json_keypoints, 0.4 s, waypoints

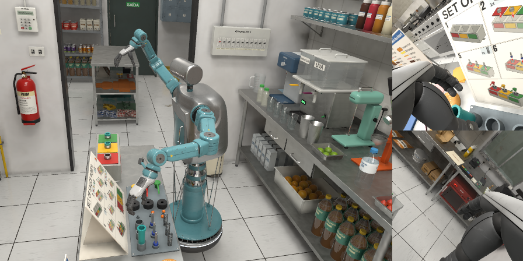R 403 -408 487, 0 0 -100, 100 0 0, 96, tips 15 -12 123, 21 106 124, 4 106 125. L 527 667 170, 0 -1 -100, -77 -64 1, 58, tips 15 -10 125, 24 -83 126, 7 -83 125. Base. Camera 731 1739 1039, -34 -84 -42, -94 34 8
{"right": {"points": [403.3, -408.3, 606.6, 345.0, -408.3, 486.8, 461.0, -408.4, 486.4], "thumb": [15.0, -12.0, 123.1], "index": [21.2, 105.6, 124.3], "middle": [4.0, 106.3, 125.3]}, "left": {"points": [527.0, 668.2, 289.8, 496.7, 642.2, 170.2, 556.7, 691.8, 169.5], "thumb": [15.5, -10.3, 124.5], "index": [23.7, -83.2, 125.5], "middle": [6.6, -83.3, 125.2]}, "base": [0.0, 0.0, 0.000]}

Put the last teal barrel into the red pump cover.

{"right": {"points": [403.3, -408.3, 606.7, 344.9, -408.4, 486.9, 460.9, -408.4, 486.6]}, "left": {"points": [520.9, 729.0, 264.3, 492.9, 701.9, 144.2, 549.7, 755.7, 144.3], "thumb": [15.5, -9.9, 124.5], "index": [23.7, -83.4, 125.5]}, "base": [-0.1, 0.1, 0.000]}
